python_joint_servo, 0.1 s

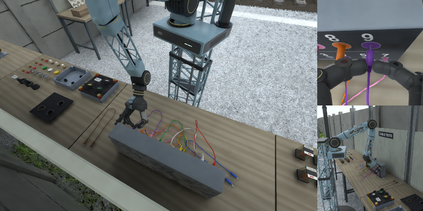R joints -1 61 7 134 -15 -54 90, 602 147 157, 59 33 -74, 31 -93 -17, 6, tips 0 -16 158, 30 104 173, 0 13 161, -30 95 177. Torso joints 822. Camera 781 546 855, -43 -46 -78, -70 71 -3
arm.servo_j([-0.009, 1.068, 0.128, 2.334, -0.254, -0.946, 1.569])
arm.gripper.move(0.006)
arm.move_thumb(0.000, -0.016, 0.158)
arm.move_index(0.030, 0.104, 0.173)
arm.move_middle(0.000, 0.013, 0.161)
arm.move_ring(-0.030, 0.095, 0.177)
torso.move(0.822)

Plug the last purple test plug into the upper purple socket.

arm.servo_j([-0.010, 1.068, 0.129, 2.331, -0.254, -0.944, 1.570])
arm.gripper.move(0.000)
arm.move_thumb(0.000, 0.001, 0.147)
arm.move_index(0.030, 0.108, 0.170)
arm.move_middle(0.000, -0.013, 0.142)
arm.move_ring(-0.030, 0.094, 0.177)
